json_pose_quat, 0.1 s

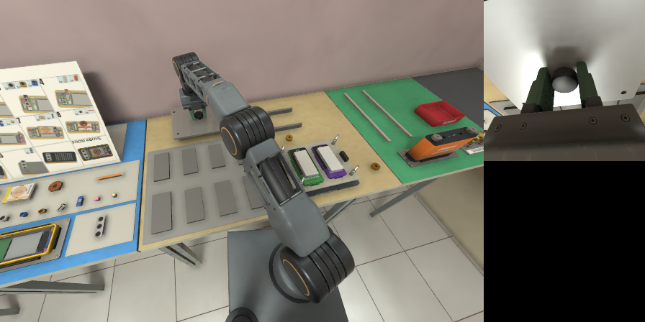R 601 290 58, -1 0 -100, 17 -99 0, 33. Base. Head -4 54. Camera 14 162 548, 58 -4 -81, -7 -100 0
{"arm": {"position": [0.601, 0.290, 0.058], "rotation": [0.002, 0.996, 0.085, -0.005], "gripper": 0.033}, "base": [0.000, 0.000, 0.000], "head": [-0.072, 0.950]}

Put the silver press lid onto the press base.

{"arm": {"position": [0.585, 0.264, 0.096], "rotation": [0.001, 0.996, 0.085, -0.003], "gripper": 0.000}}
